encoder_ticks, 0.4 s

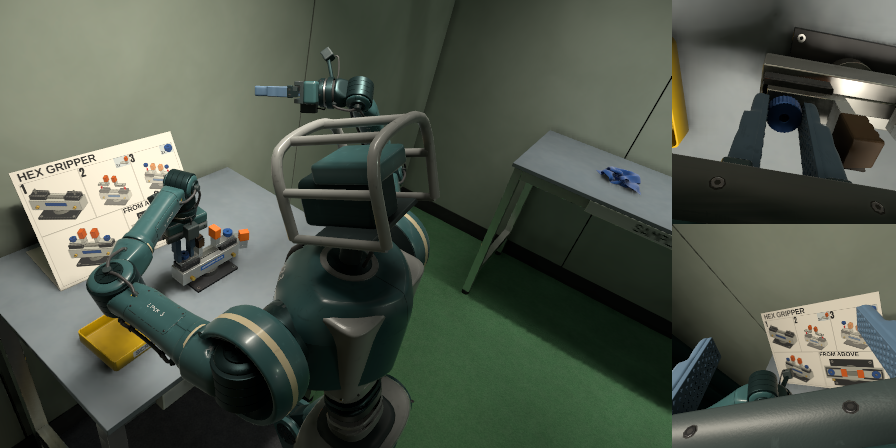R joints 82 59 -20 121 -103 79 48, 438 -236 511, 88 44 -18, 37 -88 -31, 110. L joints 82 4 -76 71 -102 100 60, 500 -33 105, 0 -1 -100, -9 -100 1, 25. Torso joints 388. Base. Camera -244 567 916, 39 -71 -58, -80 -57 16
2986,2723,1822,3429,879,2942,2600,110,2983,2088,1181,2853,890,3180,2734,25,388,0,0,2048

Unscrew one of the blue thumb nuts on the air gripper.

2986,2723,1822,3429,879,2942,2600,110,2963,2087,1213,2855,863,3198,3369,20,388,0,0,2048
